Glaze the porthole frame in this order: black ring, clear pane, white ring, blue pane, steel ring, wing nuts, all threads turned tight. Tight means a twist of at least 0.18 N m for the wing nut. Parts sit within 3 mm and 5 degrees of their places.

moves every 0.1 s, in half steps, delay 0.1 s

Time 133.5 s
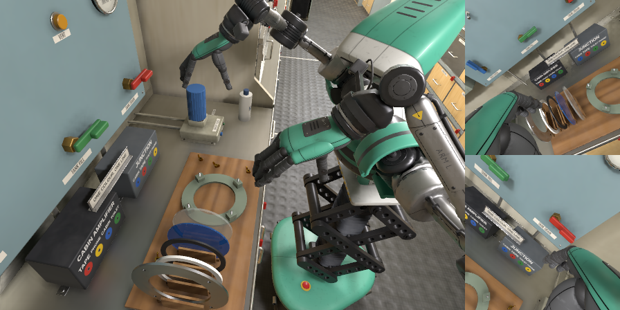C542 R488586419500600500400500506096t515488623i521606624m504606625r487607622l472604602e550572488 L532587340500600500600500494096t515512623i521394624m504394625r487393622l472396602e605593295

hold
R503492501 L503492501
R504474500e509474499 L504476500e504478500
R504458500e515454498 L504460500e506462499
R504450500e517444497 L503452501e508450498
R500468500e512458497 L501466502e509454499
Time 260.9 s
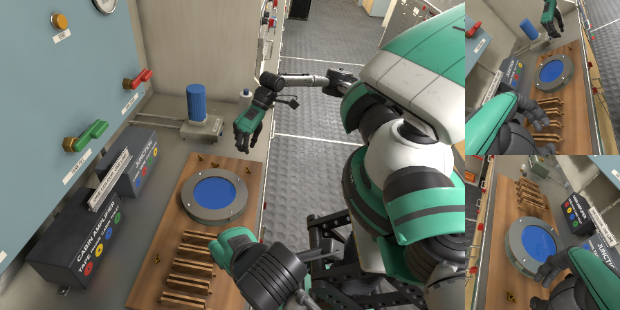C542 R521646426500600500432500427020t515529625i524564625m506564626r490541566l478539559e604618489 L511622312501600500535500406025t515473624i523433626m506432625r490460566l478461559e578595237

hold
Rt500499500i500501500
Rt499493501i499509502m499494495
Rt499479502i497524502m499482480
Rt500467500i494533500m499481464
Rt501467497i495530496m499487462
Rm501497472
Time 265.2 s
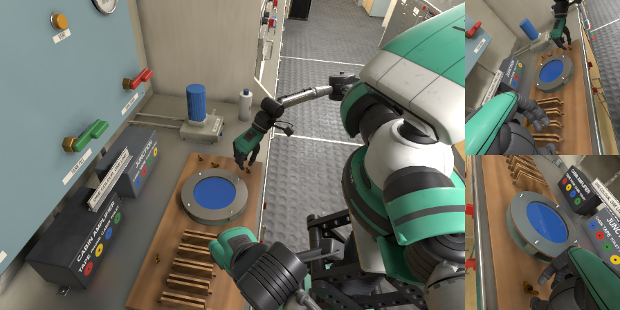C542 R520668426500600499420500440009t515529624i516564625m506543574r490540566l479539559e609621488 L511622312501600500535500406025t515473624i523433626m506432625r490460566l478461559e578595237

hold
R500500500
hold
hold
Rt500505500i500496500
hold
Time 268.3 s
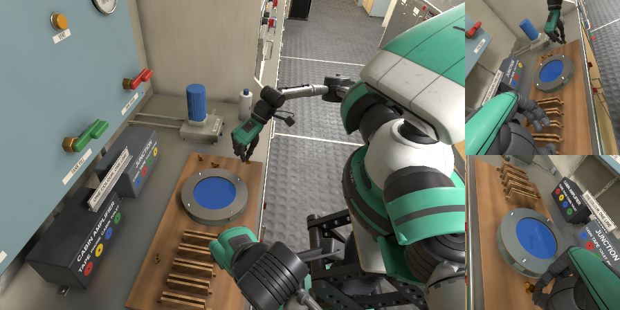C542 R517654421499600498420498440000t515539624i517553626m506543567r490541560l479540554e602625487 L511622312501600500535500406025t515473624i523433626m506432625r490460566l478461559e578595237

R470526446
R487530475t501506499i500495498
Rt501506498i501494498m500501499r500501499l500500499
R500504500498500501500t501507498i501493498
Rm500501498
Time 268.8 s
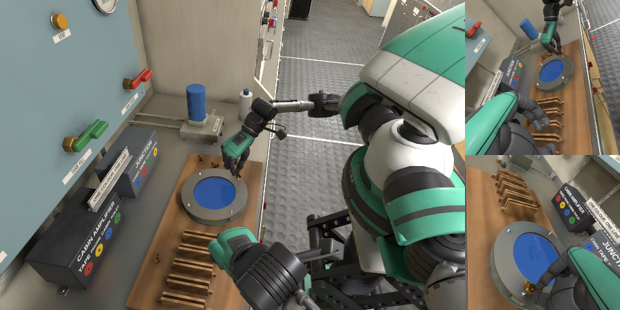C542 R510658409497600495420495440000t515539624i516553626m506544567r490541560l479540554e591636479 L511622312501600500534500406025t515473624i523433626m506432625r490460566l478461559e578595237

Rt501506498
R500502500
R503506501t501504499i501496498m500499500
R503510501m500499501
R503510501m500499502r499500501l500500501
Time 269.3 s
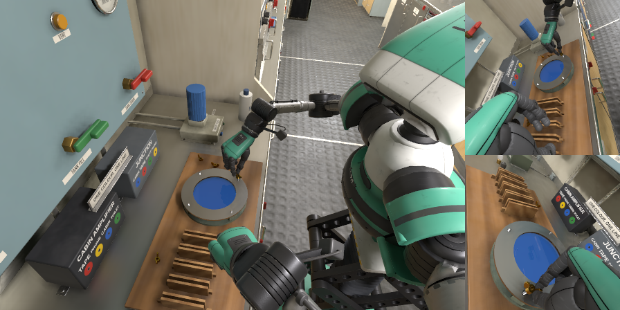C542 R510658409497600494420494440000t515539624i517553626m506545565r490542559l478540553e592636479 L511622312501600500535500406025t515473624i523433626m506432625r490460566l478461559e578595237

R503508501
R500508500
R500506500
R500504500
hold
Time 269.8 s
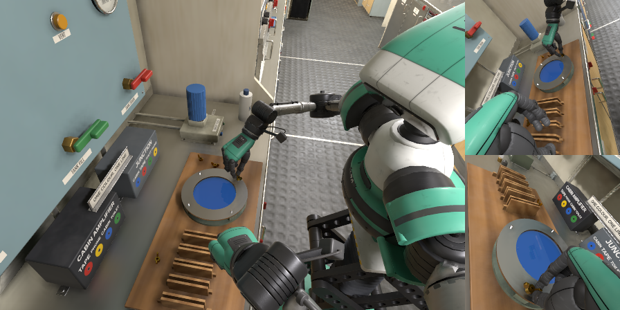C542 R510661409497600494420494440000t515539624i517553625m506544567r490542560l478540554e593637479 L511622312501600500535500406025t515473624i523433626m506432625r490460566l478461559e578595237

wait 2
Ri500496499
Rt500501500i500499500
Rt500499500i500501500
Rt500498500i500501500
Rt500498500i500502500
Rt500497500i500503500
Rt500495500i499506500m500500501r500500501l500500501
Rt500495500i499507500m500499503r500499503l501499502
Rt500496500m500499504r500498503l501498503
Ri499503500r500498503l501499503
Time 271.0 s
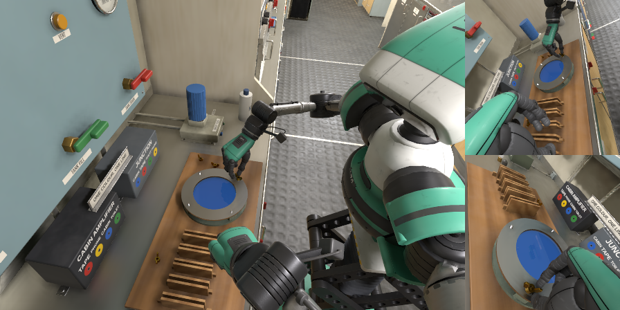C542 R510661409497600494420494440002t515534625i516558625m506544568r490542560l478540555e593637479 L511622312501600500535500406025t515473624i523433626m506432625r490460566l478461559e578595237

Rm500500502r500500502
Rm500500502r500500502l500500502
R500496500r500500502
R494474506500496500500m500501502r500500502
R484454517502490499500
R457456545503470498500
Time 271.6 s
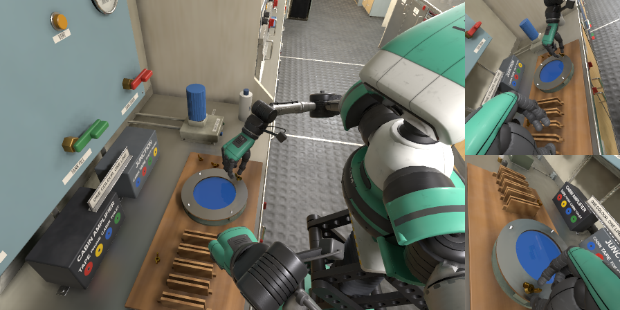C542 R510659409497600494421494439007t515531624i515563626m506543573r490540566l478539559e592636480 L511622312501600500535500406025t515473624i523433626m506432625r490460566l478461559e578595237

R430474573505448497500
R415490591505438497500
R417502587506438499500
R441520564504454500500
R466530537503472501500
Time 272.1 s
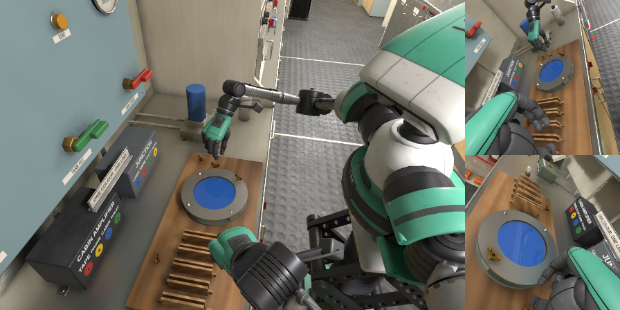C542 R494653426501600498451499413007t515531624i515563626m506544574r490540566l478539559e577633476 L511622312501600500535500406025t515473624i523433626m506432625r490460566l478461559e578595237

R487524517503488501500
hold
hold
hold
R502518499501496502500
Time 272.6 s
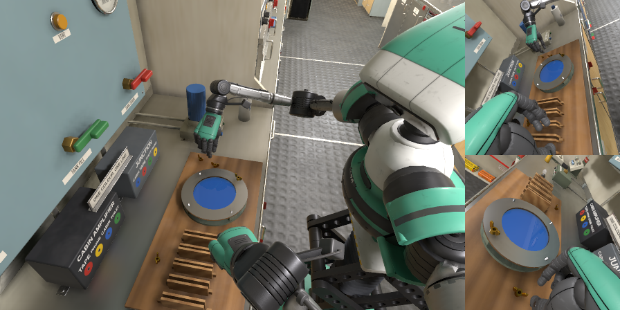C542 R489658431501600499463500407007t515531624i515563626m506544574r490540566l478539559e573633474 L511622312501600500535500406025t515473624i523433626m506432625r490460566l478461559e578595237

R501534497501492502500
R501542497
R501538497
R502538499
R500536500
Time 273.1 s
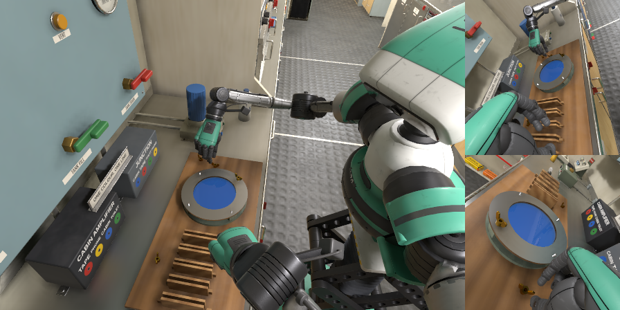C542 R489664431500600500467500406007t515531624i515563626m506544574r490540566l478539559e574635473 L511622312501600500535500406025t515473624i523433626m506432625r490460566l478461559e578595237

R500522500
R500508500500498500500
hold
hold
hold
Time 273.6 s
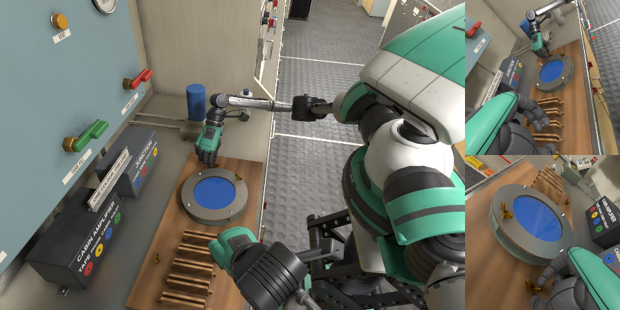C542 R489670431500600500467500405007t515531624i515563626m506544574r490540566l478539559e574636472 L511622312501600500535500406025t515473624i523433626m506432625r490460566l478461559e578595237

Rt500505500i501495500
hold
Rt500505500i501494500
Rt500505500i500495500
Rt500505500i500495500
Rt500505500i501494500
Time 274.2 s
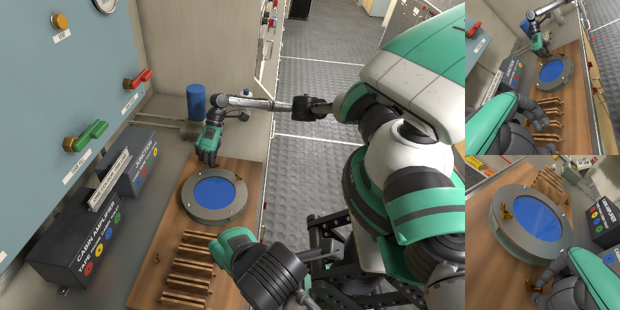C542 R489670431500600500467500406000t515536625i516557626m506544574r490540566l478539559e574636472 L511622312501600500535500406025t515473624i523433626m506432625r490460566l478461559e578595237

Rt500503499i501496499
Rt500505498i501494498m500500499r500500499
Rt501510496i501492496m500500497r500500497l501501498
Rt502513496i501493497l501501497
R500496500i501494497m500500497r500500497
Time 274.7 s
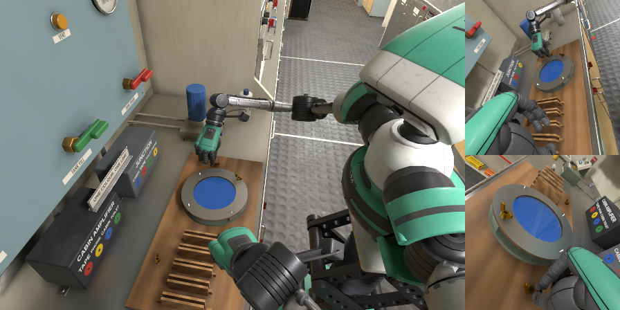C542 R489670431500600500467500406000t515537625i517551625m506544573r490540565l479539559e574636472 L511622312501600500535500406025t515473624i523433626m506432625r490460566l478461559e578595237

R500492500t502512496i501495497m500500497r500500497l501500498
R500482500i501495497m500500497r500500497l501500498
R500472500
R500462500i501495497m500500497r500501497l500500498
R500454500
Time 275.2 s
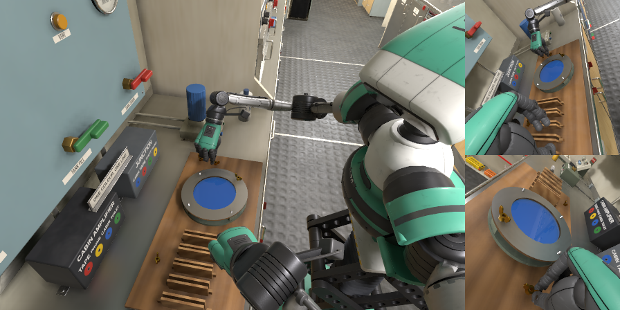C542 R489667431500600500467500406000t515538625i517550625m506544568r490540561l479540555e574636472 L511622312501600500535500406025t515473624i523433626m506432625r490460566l478461559e578595237

R499450498m500500497r500501497l500500498
R496448493
R482456474497500499500m500500497r500501498l500501498
R461468444493500500500
R448486426493500500500
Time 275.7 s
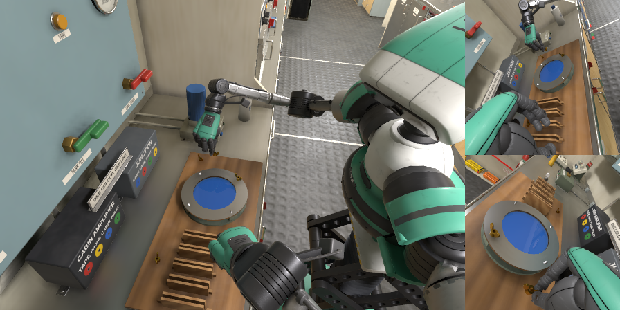C542 R488655429500600499467499406000t515538625i517550625m506544564r490541557l479540552e570632472 L511622312501600500535500406025t515473624i523433626m506432625r490460566l478461559e578595237

R446500423493500500500m500501499r500501499l500501499
R457516440
R476528463
R492526486498502501500
R501516497
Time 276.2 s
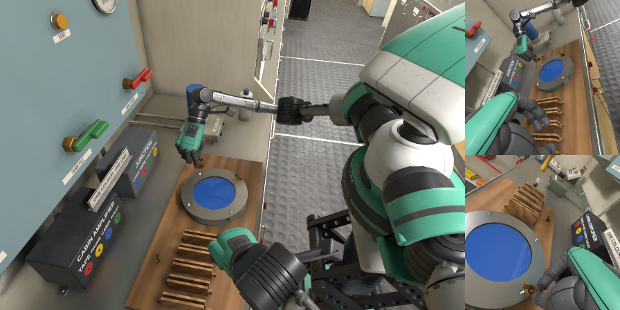C542 R477656413501600495467495406000t515538625i517550625m506545562r490542556l478541551e558633461 L511622312501600500534500406025t515473624i523433626m506432625r490460566l478461559e578595237

hold
hold
hold
R500502500
R502506499t503512496i500496498r499501500
R502508499
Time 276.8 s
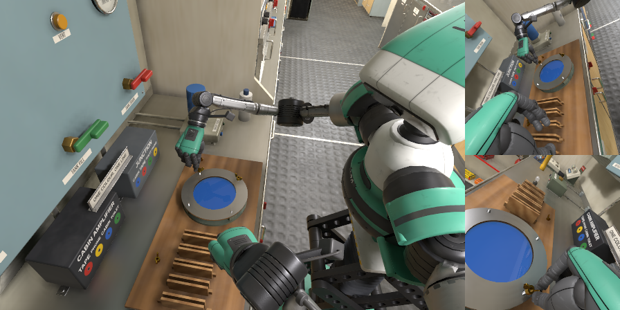C542 R477658412500600494467494406000t515538625i517550625m506545562r490542556l478541551e559634461 L511622312501600500535500406025t515473624i523433626m506432625r490460566l478461559e578595237

R502506499
R500506500
R500506500
hold
hold
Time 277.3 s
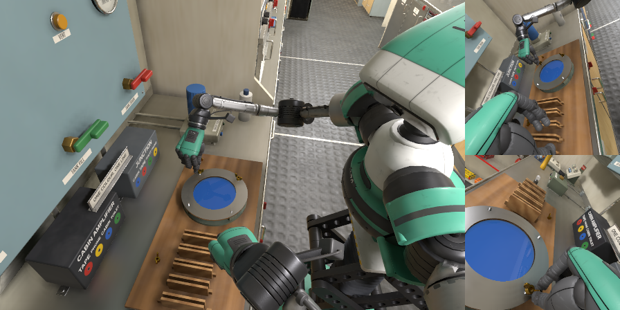C542 R477660412500600494467494406000t516538625i517550625m506545562r490543556l478541551e559635461 L511622312501600500535500406025t515473624i523433626m506432625r490460566l478461559e578595237

hold
R503502501
R504502502
R502502503
R499498503t504513496i501495498
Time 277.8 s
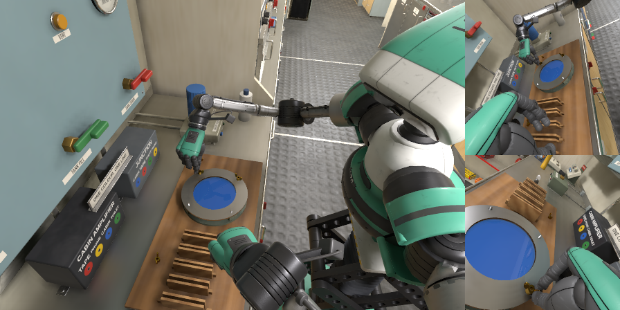C542 R477660413500600494467494406000t515538625i517551625m506545562r490543556l478541551e560635461 L511622312501600500535500406025t515473624i523433626m506432625r490460566l478461559e578595237

R498498501
R499498498
hold
R501498497
R503498498
R504498500
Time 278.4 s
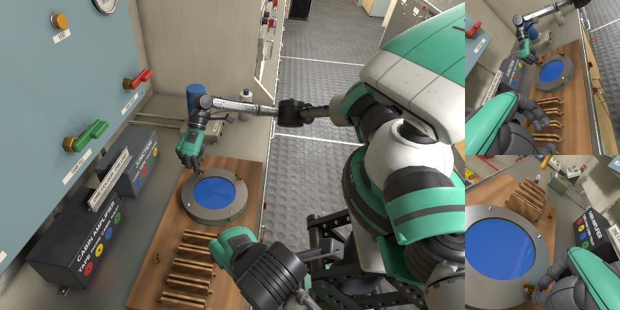C542 R477660412500600494467494406000t516538625i517551625m506545562r490543556l478541551e559635461 L511622312501600500534500406025t515473624i523433626m506432625r490460566l478461559e578595237

hold
R504498502
R501498502
R500498500
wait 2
Rt501506498i500497499
Rt500499500i500501500
hold
Rt501499500i500502501
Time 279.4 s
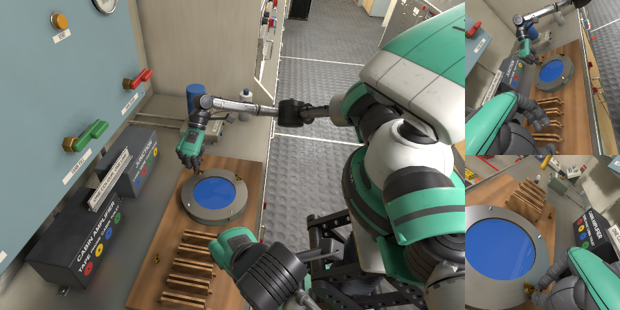C542 R477660412500600494467494406000t515537625i517551626m506545562r490543556l478541551e560635461 L511622312501600500535500406025t515473624i523433626m506432625r490460566l478461559e578595237

Rt501499500i500503501
Rt500498500i499504501
Rt500492499i498513500m500499504r500498503l500499503
Ri498511499m500499506r501497504
Rt499496500i499507499m500499508r500498506l501498506
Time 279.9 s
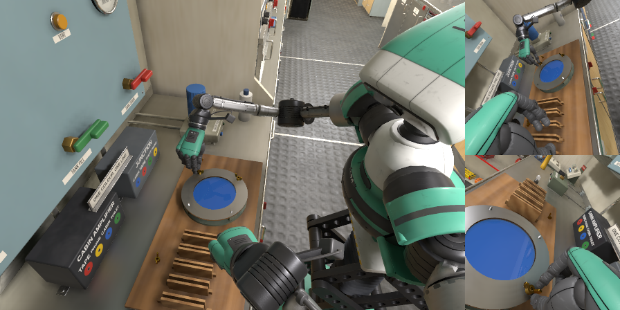C542 R477660413500600494467494406005t516532625i516559626m506544565r490542558l478541552e560635461 L511622312501600500535500406025t515473624i523433626m506432625r490460566l478461559e578595237

Rt500501500l501499504
R501488502t500502500m500501504l501500502
R501470506500504500500i500499500m500500502r500500502l500500502
R499458529502518499500m500500502r500500502
R497464560504538500500m500500502r500500502
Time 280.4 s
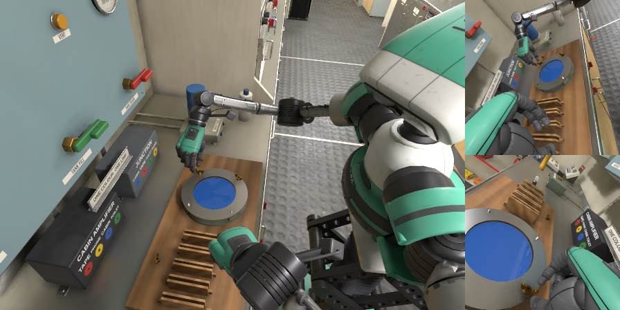C542 R477656413500600494465494407008t515531624i515563626m506544572r490540563l478539557e559634461 L511622312501600500535500406025t515473624i523433626m506432625r490460566l478461559e578595237

R497476591504556500500r500500502l501500502
R497490607506568499500
R498508602506564499500
R498530578504550500500
R498546548503532501500
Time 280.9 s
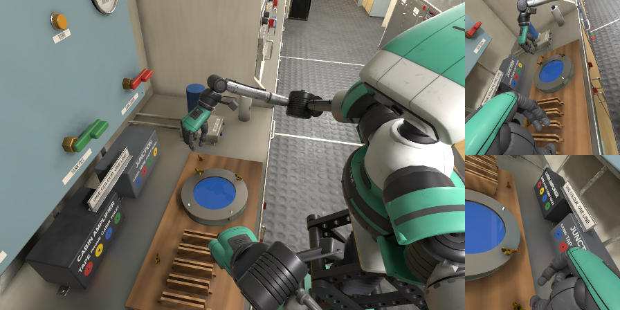C542 R476654436500600498425499434008t515531624i515563626m506544574r490540566l479539560e569632472 L511622312501600500535500406025t515473624i523433626m506432625r490460566l478461559e578595237

R497548523502516499500
R500538507
hold
hold
R500500500
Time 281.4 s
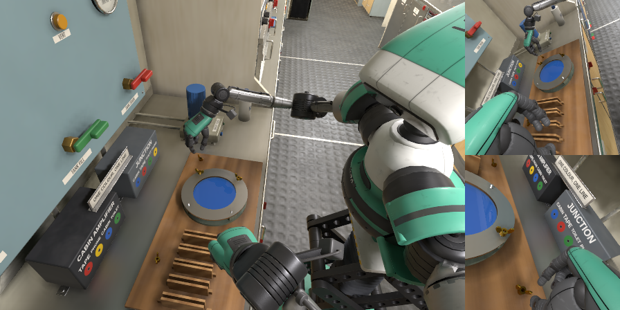C542 R476663441500600499418500443008t515531624i515563626m506544574r490540566l479539560e574635473 L511622312501600500535500406025t515473624i523433626m506432625r490460566l478461559e578595237

R500500500
R500502500
R502514496500496500500
R504526495500492500500
R504534495500492500500
R501530497
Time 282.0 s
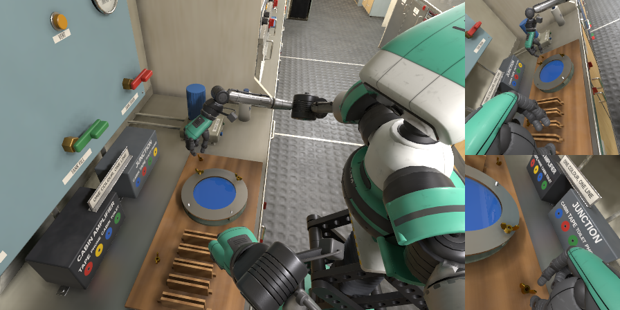C542 R476666440500600499420500440008t515531624i515563626m506544574r490540566l479539560e575635473 L511622312501600500535500406025t515473624i523433626m506432625r490460566l478461559e578595237

R501520497
R500506500
hold
hold
Rt500505500i501494500
hold
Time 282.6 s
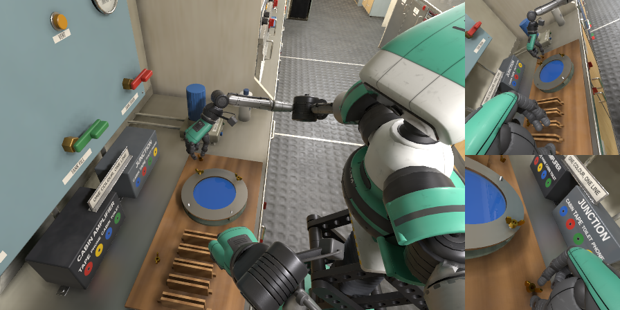C542 R476670440500600499421499439008t515531624i515563626m506544574r490540566l479539560e575637472 L511622312501600500535500406025t515473624i523433626m506432625r490460566l478461559e578595237

Ri501493500
Rt500504500i501494500
Rt500504500i501494499
Rt499504500
Rt500501500
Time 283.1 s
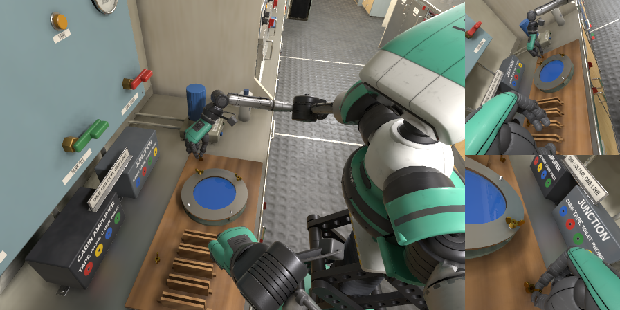C542 R476669440500600499421499439000t516537624i517554626m506544574r490540566l479539560e575637472 L511622312501600500535500406025t515473624i523433626m506432625r490460566l478461559e578595237

Rt500504498i500495498l500500499
Rt501508497i501490497m500500497r500500497l500500497
Rt501510496i502490496
R500498500m500500497r500500497l501500497
R500492500m500500497r500500497l501501498
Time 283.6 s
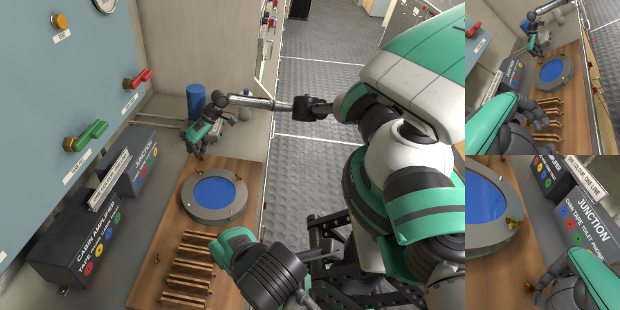C542 R476670440500600499421499439000t515538624i517551625m506544571r490540563l479539557e575637472 L511622312501600500535500406025t515473624i523433626m506432625r490460566l478461559e578595237

R500476500t501509497m500500497l501501498
R500454500i501490497m500500497r500500497l500500498
R500434488
R499420471m500500497r500501497l500500498
R495432438498500501500e469482491
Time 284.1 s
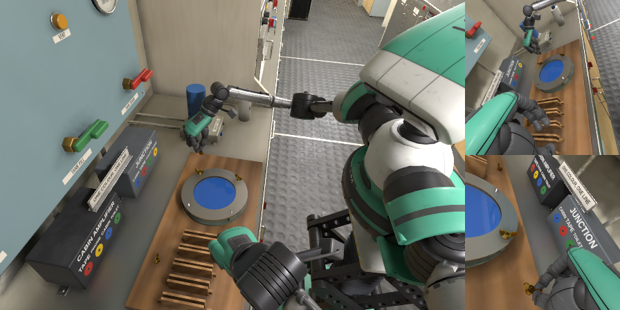C542 R476659439500600499421499439000t515539624i517552626m506544567r490540559l479540554e574634473 L511622312501600500535500406025t515473624i523433626m506432625r490460566l478461559e578595237

R492462402m500500497r500501498l500501498
R490490375497500502500
R489498366
R489498366497500502500m500501499r500501499l500501499
R489498366497500502500
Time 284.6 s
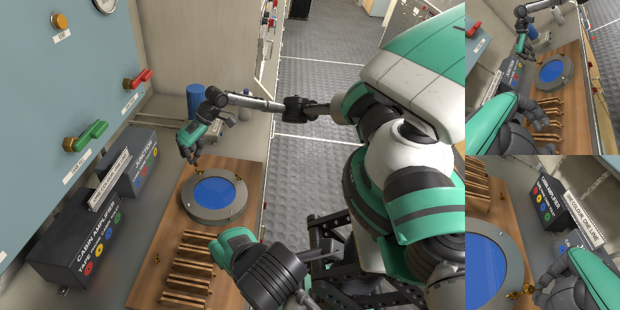C542 R474652412499600498421498439000t515539624i517552626m506544564r490541557l478541552e564634466 L511622312501600500535500406025t515473624i523433626m506432625r490460566l478461559e578595237

R492502371495500503500
R491506381
R495516410497500502500
R496526447
R499528479
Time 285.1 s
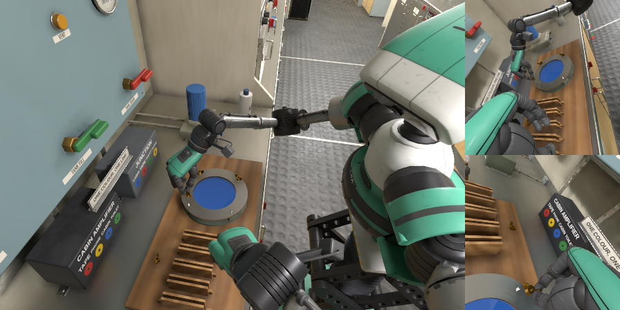C542 R472654384498600495421495439000t515539624i517552626m506545563r490542556l478542551e554637451 L511622312501600500535500406025t515473624i523433626m506432625r490460566l478461559e578595237

R501518495
hold
hold
hold
R501502502498500504500
R501508502496500505500
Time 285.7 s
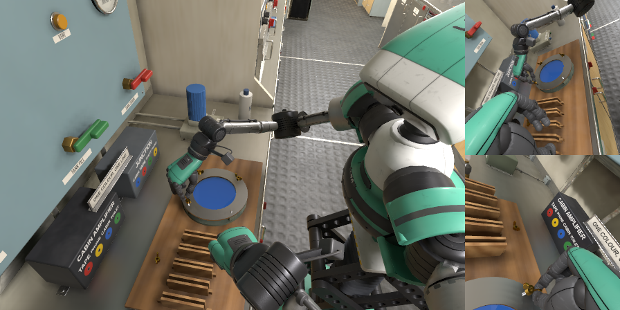C542 R472658382497600494421494439000t515539624i517552626m506545563r490542556l478542551e554639450 L511622312501600500535500406025t515473624i523433626m506432625r490460566l478461559e578595237

R501510502t502509497r500501499
R500508500498500501500
R500506500
R500506500
hold
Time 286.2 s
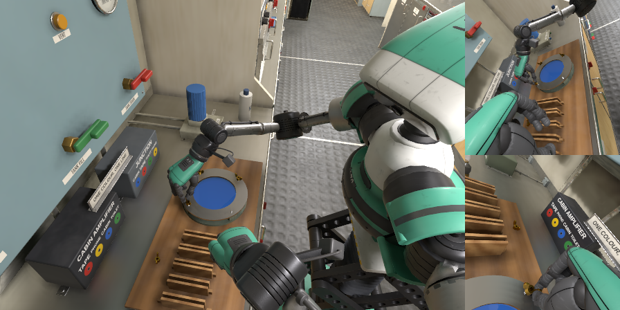C542 R472660382495600492421491440000t516538624i517552626m506545563r490543556l478542551e556641450 L511622312501600500535500406025t515473624i523433626m506432625r490460566l478461559e578595237

hold
hold
R500500500t501505499i500495498
Rt499500500i500499500
Rt500499500i500501500
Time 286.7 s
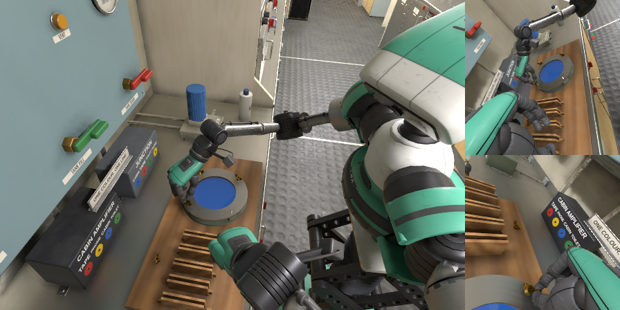C542 R472660382495600492421491440000t516538624i517551626m506545563r490543556l478542551e556641450 L511622312501600500535500406025t515473624i523433626m506432625r490460566l478461559e578595237

Rt500499499i500502500
Rt500498500i500503500
Rt500498500i500503500
Rt500493500i499510500m500498503r500499504l500499503
Rt500494500m500498505r500499503
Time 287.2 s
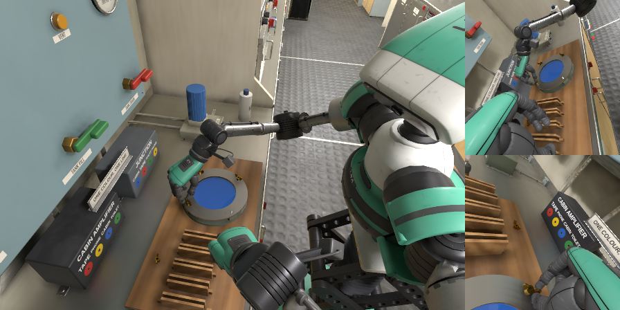C542 R472660382495600492421491440000t515535624i517555626m506545563r490543556l478542551e556641450 L511622312501600500535500406025t515473624i523433626m506432625r490460566l478461559e578595237

Rt500497500i499506500m500498505r500498506l501498506
Ri499502500m500500506r500499504l500500503
R501486497l500500503
R500464496500502500500m500501504r500500502l500500502
R491450473500510500500m500500502r500500502
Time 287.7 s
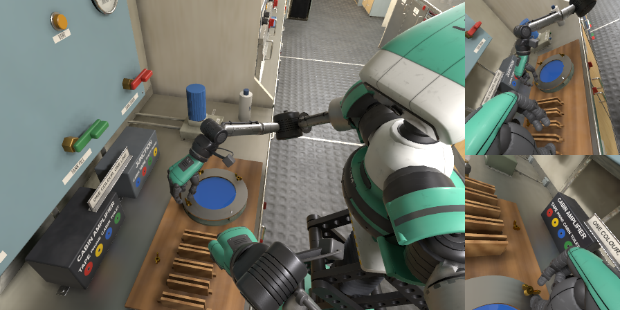C542 R472659381495600492421491440008t515530624i515563626m507543572r490541562l478540557e556641450 L511622312501600500535500406025t515473624i523433626m506432625r490460566l478461559e578595237

R477456439502522496500m500500502r500500502
R465472404504534495500r500500502l501500501
R457486386506542494500
R457496379506546494500
R458500380504546495500r500499501l500499501e454442378
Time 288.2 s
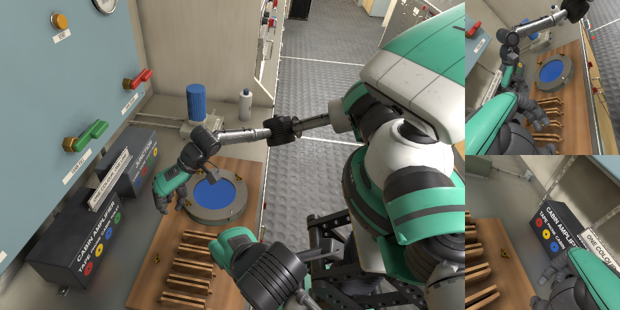C542 R465651362498600496408496461008t515530624i515563626m507543574r490541565l479540559e545635435 L511622312501600500535500406025t515473624i523433626m506432625r490460566l478461559e578595237

R464514398505538497500e463434401
R473534428504528500500e476444430
R484552458502518499500e489468462
R492552484e496486489
R498540497e499498503
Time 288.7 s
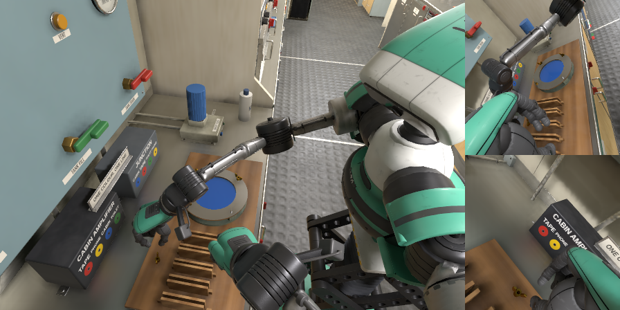C542 R458658343500600500401500486008t515530624i515563626m507543574r490540566l479539560e537622412 L511622312501600500534500406025t515473624i523433626m506432625r490460566l478461559e578595237

R499520503e501500506
hold
R500500500
hold
R500502500
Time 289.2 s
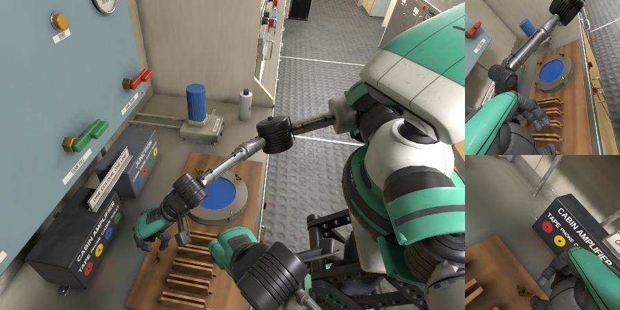C542 R458662343500600499401500486008t515530624i515563626m507543574r490540566l479539560e537621413 L511622312501600500535500406025t515473624i523433626m506432625r490460566l478461559e578595237

R502514499500502500500e499498503
R502528499e498496504
R502536499501502502500e498494504
R500532500500502500500e498492504
R501520502500502500500e498494501
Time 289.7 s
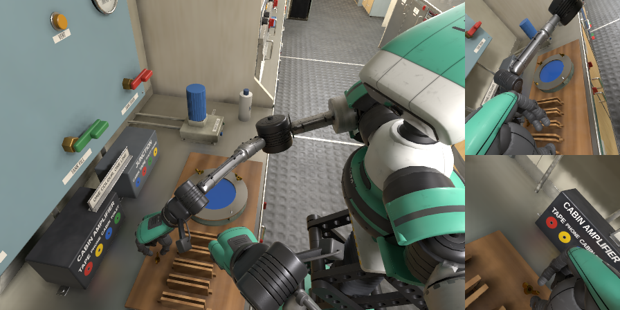C542 R458668342500600500401500487008t515530624i515563626m507543574r490540566l479539560e537621413 L511622312501600500535500406025t515473624i523433626m506432625r490460566l478461559e578595237

hold
hold
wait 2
Rt500504500i501495500
hold
Ri501494500
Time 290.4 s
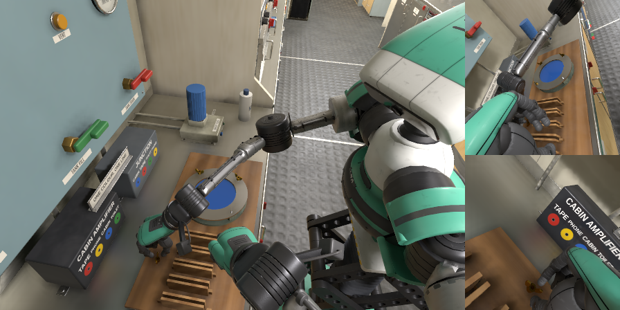C542 R458670343500600500401500488006t515531624i516562626m507543574r490540566l479539560e537620413 L511622312501600500535500406025t515473624i523433626m506432625r490460566l478461559e578595237

Rt499503500i500494500
Rt499503500i500495500
Rt500503500i501494499
Rt500504500
Rt500504500
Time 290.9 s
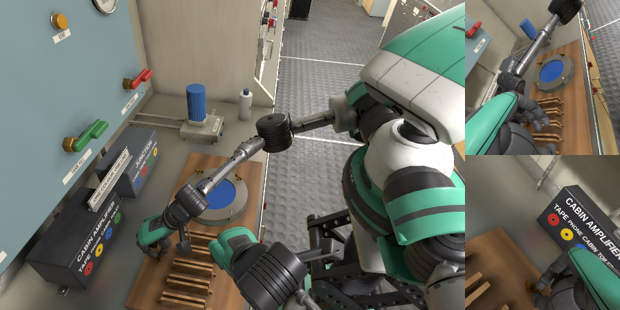C542 R458670343500600500401500488000t515536624i516554626m507543574r490540566l479539560e537620413 L511622312501600500535500406025t515473624i523433626m506432625r490460566l478461559e578595237

Rt500503499i500497499
Rt501506497i501492497m500500498r500500498l500501498
Rt501508497i501490496m500500497r500500497l501500497
Rm500500497l501501497
Rt502509498m500500497r500500497l501501497
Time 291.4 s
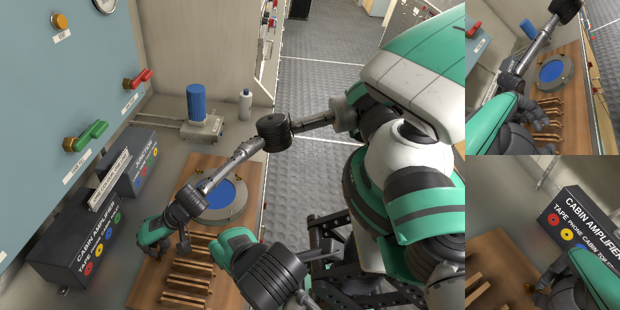C542 R458670343500600500401500488000t515538624i517551625m507543572r490540564l479539558e537620413 L511622312501600500535500406025t515473624i523433626m506432625r490460566l478461559e578595237

Rt502509497m500500497r500500497
Rm500500497r500500497l500500498
Rm500500497r500500497l500500498
R500496500
R500492500m500500497r500501497l500501498
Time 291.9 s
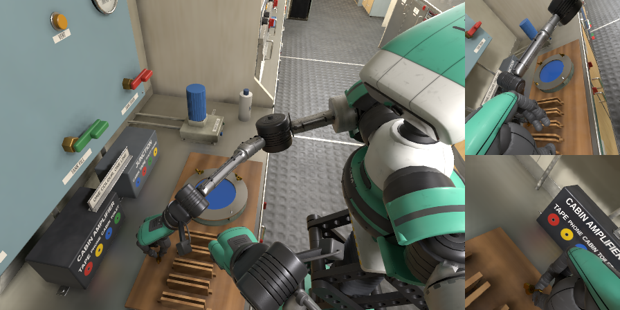C542 R458670343500600500401500488000t515538624i517551625m507543567r491540560l479540554e537620413 L511622312501600500535500406025t515473624i523433626m506432625r490460566l478461559e578595237

R500476500e492474507
R500454500e487456510
R509432506500498500500m500501498r499501499l500501498e487454524
R524420516500496500500e492466545
R551432537498492501500e498482578
